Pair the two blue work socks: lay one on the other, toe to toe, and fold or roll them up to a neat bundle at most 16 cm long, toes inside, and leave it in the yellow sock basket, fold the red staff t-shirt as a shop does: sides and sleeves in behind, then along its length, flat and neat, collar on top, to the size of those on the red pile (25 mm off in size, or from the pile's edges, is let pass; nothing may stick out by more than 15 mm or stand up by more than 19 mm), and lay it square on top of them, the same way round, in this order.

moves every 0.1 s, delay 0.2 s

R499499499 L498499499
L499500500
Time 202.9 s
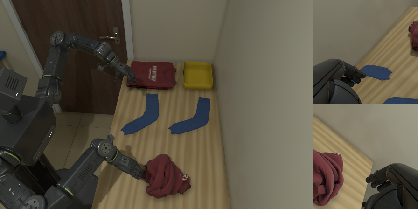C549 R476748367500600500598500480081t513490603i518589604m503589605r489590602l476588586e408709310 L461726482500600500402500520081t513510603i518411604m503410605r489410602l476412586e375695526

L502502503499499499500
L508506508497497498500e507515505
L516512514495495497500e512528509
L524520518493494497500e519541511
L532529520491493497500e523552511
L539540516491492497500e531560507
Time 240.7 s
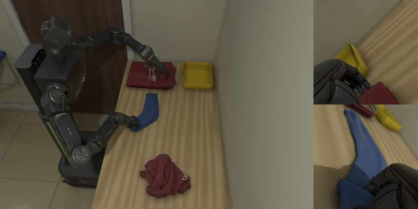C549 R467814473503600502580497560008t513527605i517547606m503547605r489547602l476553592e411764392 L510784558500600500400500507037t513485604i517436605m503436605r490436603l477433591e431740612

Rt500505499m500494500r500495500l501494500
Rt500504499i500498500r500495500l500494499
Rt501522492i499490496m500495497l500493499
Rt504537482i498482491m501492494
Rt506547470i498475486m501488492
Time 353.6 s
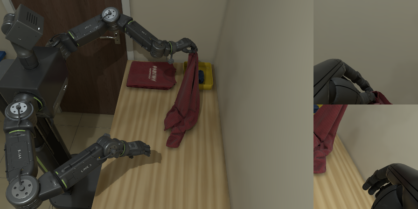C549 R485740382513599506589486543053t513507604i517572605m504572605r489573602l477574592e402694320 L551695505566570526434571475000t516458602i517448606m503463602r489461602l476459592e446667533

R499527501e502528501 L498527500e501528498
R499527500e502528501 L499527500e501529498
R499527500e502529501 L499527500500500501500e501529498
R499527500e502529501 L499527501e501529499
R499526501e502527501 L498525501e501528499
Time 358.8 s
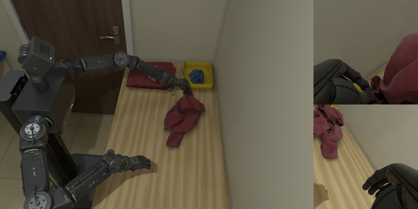C549 R485769382513599506589486543053t513507604i517572605m504572605r489573602l477574592e402724320 L554795532535594505407535487000t516457602i517448606m503464602r489461602l476459592e449729530

Lt496525503i500488500m498470504r499474502l498475502
Lt495536503i499481499m500467503r500471500l501472500
Lt495541502i499479499m500470501r501480499l503480498
Lt498521499i500488499m501486499r501489498
Lt500506499i500497500m500496500l501495498
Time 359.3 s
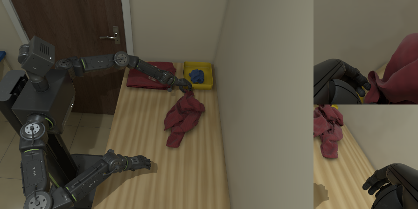C549 R485769382513599506589486543053t513507604i517572605m504572605r489573602l477574592e402724320 L554795532534594505407535487044t513488605i517431606m503432606r489432603l475430593e449729530

Lt500499500
Li500501500
Lt500499500m500501500
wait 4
L496499499
hold
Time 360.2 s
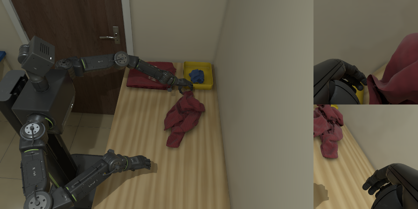C549 R485769382513599506589486543053t513507604i517572605m504572605r489573602l477574592e402724320 L554795532534594505407535487053t512493604i517428605m503428605r489427602l476425591e449729530

hold
hold
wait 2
R500499501 L495493501500501502500
R501499503500499500500 L492487502500502503500e498487508
R502500505 L489480504500503505500e493481514
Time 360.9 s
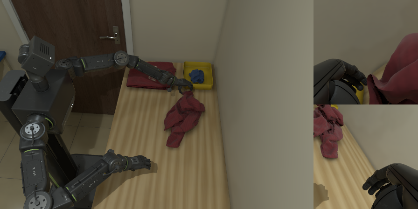C549 R485769382513599506589486543053t513507604i517572605m504572605r489573602l477574592e402724320 L553795532534594505407535487053t512493604i517428605m503428605r489427602l476425591e449728531

R502500506500498500500 L486476506499504506500e491479518
R503500507 L484474506499505507500e491479519
R504500507500498500500 L483474506499506507500e487483521
R504500507 L481476504499507507500e485488523
R505500508500498500500 L479477503499507506500e484492524
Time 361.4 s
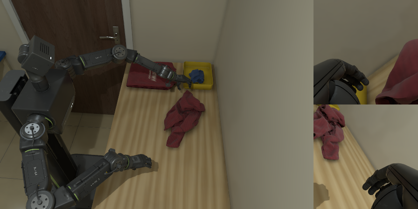C549 R486769384513599506588486545053t513507604i517572605m504572605r489573602l477574592e404724321 L549786534527596503404527492053t512493604i517428605m503428605r489427602l476425591e445720538

R505500510 L476480501500508505500
R506501512500498501500 L473484500500509504500
R507502514 L469486497500510504500
R508502516499499501500 L464488495500512504500
R509503519499499501500 L459488493500513504500
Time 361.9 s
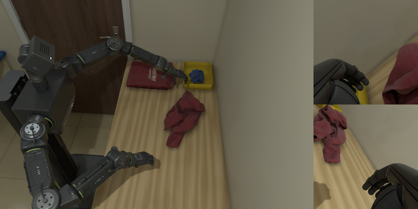C549 R489770388512599507587486547053t513507604i517572605m504572605r489573602l477574592e409725323 L540778535520598500402520503053t512493604i517428605m503428605r489427602l476425591e437715549

R510504521499499501500 L455489492500514504500
R511504522499498501500 L453490491500515504500
R511505522 L452490490500516504500
R511505521499499501500 L452491489500516504500e467499521
R510505521499499501500 L453491489501515503500e470500518
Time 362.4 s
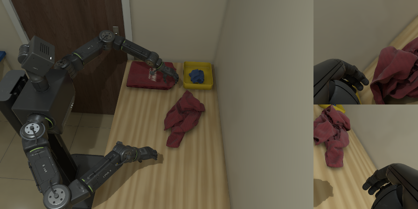C549 R493772397510599505586489549053t513507604i517572605m504572605r489573602l477574592e418727329 L523774532515599497404515522053t512493604i517428605m503428605r489427602l476425591e423714561

R510504520 L455493489501514503500e472499515
R509504519500499501500 L458493490501513503500e474502513
R508503516 L463494491500512503500
R506503513500499500500 L469495493500510503500
R504501508 L480496495500507502500
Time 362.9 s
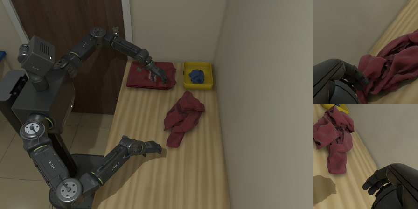C549 R498774406508600505586491550053t513507604i517572605m504572605r489573602l477574592e426728335 L504770528510599496410511542053t512493604i517428605m503428605r489427602l476425591e410714568

L489497497
R499500501500500500500
R499500500
hold
hold
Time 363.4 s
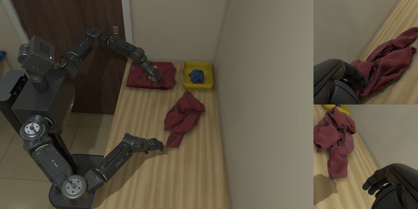C549 R500775409507600504586491551053t513507604i517572605m504572605r489573602l477574592e427729337 L497769526508600495413509549053t512493604i517428605m503428605r489427602l476425591e407715569

hold
hold
R499499498 L500499499
hold
L500499499
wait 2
R503504506500498500500t500501500i500499500m500499500r500495500l500495500 L503505490t500495500i500505500m500505500r500505500l501507500
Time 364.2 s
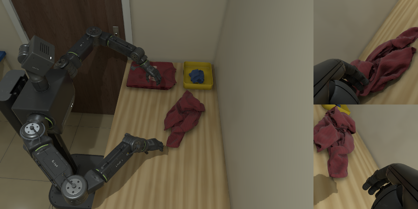C549 R500774408507600504586491551053t513507604i517572605m504572605r489573602l477574592e427729337 L498769526508600495413509548053t512493604i517428605m503428605r489427602l476425591e407715569

R508508512500497500500t500509500i500495500m500498500 L507510480500499500500
R514513520500496500500t500503500i500497500r500498500l500498500 L512516469t500495500i500505500m500505500r500505500l500505500
R518516524500495500500t500506500i500497500m500498500r500499500l500499500 L516519462500499500500t500495500m500501500r500503500
R520518528500494500500t501516498i500491500m500494500 L518522457500499500500t501481497i500509499m500505499
R521519531499493500500t500501500i500499500m500499500 L519524453500498500500t500497500i500502500m500502500e544498473
R521521533499492500500t500495500m500499500 L520525450500498500500t500504500i500499500m500501500e545500469
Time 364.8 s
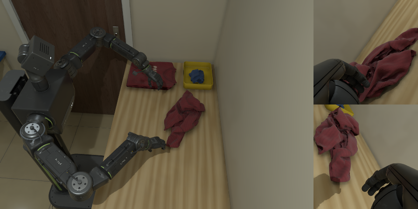C549 R505779415507600505583492555044t513513604i517568605m504570605r489569602l477570592e434732345 L503775516507600496412508548041t513487604i517434605m503433605r489433602l477432591e418714564

R522522534500493500500l500501500 L520526449500498500500m500498500e544504466
R522523533500493500500 L520528450m500499500e543511463
R522523532500493499500 L520528451500498500500e539513462
R520523529500494499500 L517528455
R518523526500495499500 L515527459
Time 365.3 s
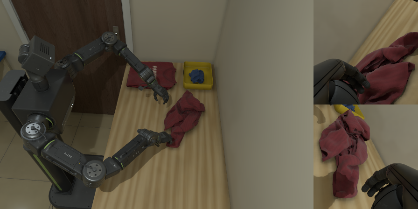C549 R515790431505600505576494565044t513511604i517567605m504568605r489568602l477570592e443736361 L513788494506600496411507545040t513487604i517434605m503434605r489434602l477432591e436716550

R514522521500496499500 L511526466
R511522516 L509525472501499499500
R507522511 L505524479
R505523507 L503524484
R503524505e500510522 L501524488
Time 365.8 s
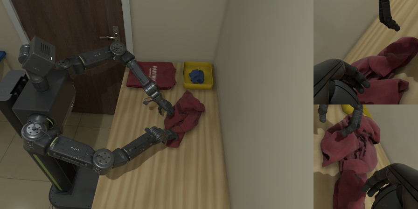C549 R522798439505600505572494569044t513511604i517567605m504568605r489568602l477570592e446742376 L518798481506600497411507544041t513487604i517434605m503434605r489434602l477432591e446723538

R502524504 L501524490
R502523503 L500524491
R502522502 L500523492
R501520502 L500520493
R500517502 L500516494
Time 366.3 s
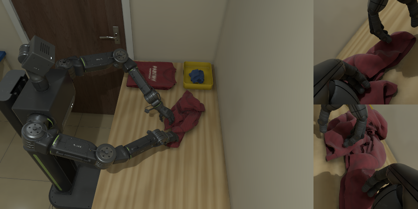C549 R524809441505600505572493569044t513511604i517567605m504568605r489568602l477570592e445747384 L519809476506600497410507544041t513487604i517434605m503434605r489434602l477432591e448731532

R499510501 L499510496
hold
R498502499
hold
hold
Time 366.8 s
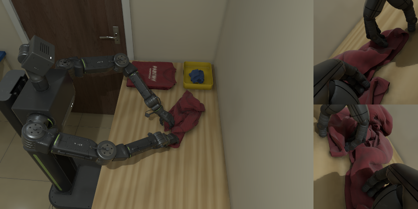C549 R524814442505600505572493569044t512511604i517567605m504568605r489568602l477570592e445749388 L519814474507600497410508544041t513487604i517434605m503434605r489434602l477432591e448734530

Rt500501501
Rt500504501i500497500m500497500r500497500l500497500 Lt500497500i500503500m500502500r500502500l500504500
R499502499t500506500i500495500m500495500r500495500l500495500 L499502499t500495500i500505500m500504500r500505500l500506500
R500502500t500505500l500495500 L500502498l500506500
Rt500505500i500495500m500495500r500495500l500495500 Lt500496500i500505500m500504500r500505500l500506500
R501502501i500495500m500495500r500495500l500495500 L501502499t500496500i500505500m500504501r500505500l500506500
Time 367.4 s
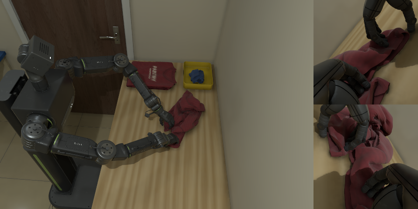C549 R524814442505600504572494569040t513511605i517564605m504565605r489565602l477566592e445749389 L520814474507600497410508544036t513485604i517437605m503437605r489437602l477437591e448734530

R501502501i500495500m500495500r500495500l500495500 L501502499t500496500i500505500r500505500l500505500
R501502502t500501500i500495500m500495500r500495500l500495500 Li500505500m501504501r500505500l500505500
Ri500495500m500495500r500495500l500495500 L500502499t500496500i500505500m501504500r500505500l500505500
R501503501i500495500m500495500r500495500l500495500 Lt500496500i500506500m500504500r500505500l500505500
Rt500502500i500495500m500495500r500495500l500495500 Li500506500m500504501r500505500l500505500
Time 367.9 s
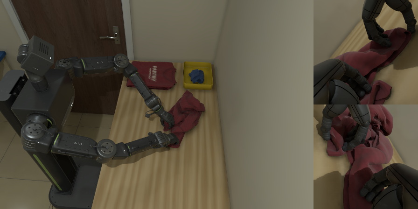C549 R525814443505600504572494569035t513509605i517556605m504557605r489557602l476558592e445749391 L520814473507600497410508544024t513480604i517444606m503443605r489444602l476446592e449734529

Ri500495500m500495500r500495500l500495500 Lt500496500i500506500m500504501r500505500l500505500
Ri500495500m500495500r500495500l501495500 Lt500496500i500507499m500504500r500506500l500505500
Ri500495500m500495500r500495500l501495500 Lt500496500i500507499m500505500r500506500l501505500
Ri500495500m500495500r500495500l500495500 Lt500495500i500507499r500506500l501505500
Ri500494500m500495500r500495500l500495500 Lt500495500m500504501r500506499l500505500
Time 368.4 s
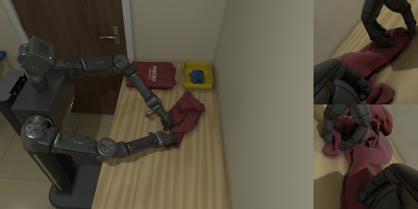C549 R525814443505600504572494569029t513507605i517549606m504549605r489549602l477550592e445749392 L521814473507600497410508544012t513475604i517452605m503450604r489451603l476453592e449734529

Ri500494500m500495500r500495500l500495500 Lt500495500i500505500m500504501r500507499l500505500
Ri500494499m500495500r500495500l500495500 Lt499494500i500505500m500504501r500506499l500504500
Ri500494498m500495500r500495500l500495500 Lt499494500i500506499m500504501r501506500
Rm500495500r500495500l500495500 Lt500493499i500506498m500505500
Rt500513499i500497499m500499499 Lt500493499m500499500
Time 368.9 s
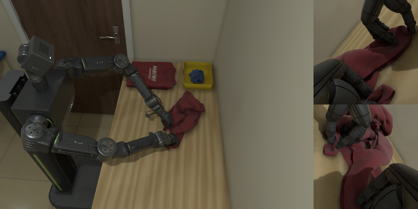C549 R525814443505600504572494569022t513507605i517541605m504543606r489542602l477544592e445749392 L521814473507600497410508544002t513470605i518457606m503455605r489458602l477460592e449734529

Rt501531494i499490496m500496497 Lt501482494i499509496m501504498
Rt504546485i497482490m501491495 Lt504466484i497517492m501508496r500502499
R499502500t505545479i497480487m501489494 Lt507455471i496524486m501513494
Rt505538480m501490495 Lt506455470i496524486
Rt505539479
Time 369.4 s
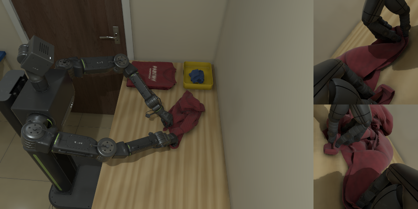C549 R525814443505600504572494569000t513523603i517535603m503536603r489538602l477539592e445749392 L521814473507600497410508544000t513470606i519458605m504457605r489460603l477460592e449734529

Rt505539479i497481488 Li496526485m501512493
R498497500t505540479m501491495 L498500501
R497491499t505540478 L498494502
R497483498 L498486503
R496476497 L497478504m503512494e500483507
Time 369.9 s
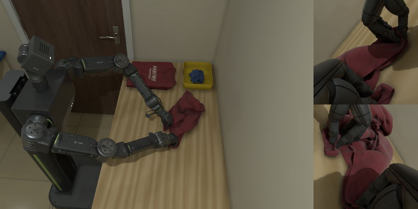C549 R525814443505600504572493569000t513524604i517536603m504536604r489538602l477539592e445749391 L521813473507600497410507544000t513468605i518457606m502457605r489460603l477460592e449733529

R495472496 L496473504
R494471495 L496470504
R494469493 L497469506499500500500
R494468491501501500500e502482478 L498469508499500499500m502512493
R493466486502502499500 L499467511499500498500
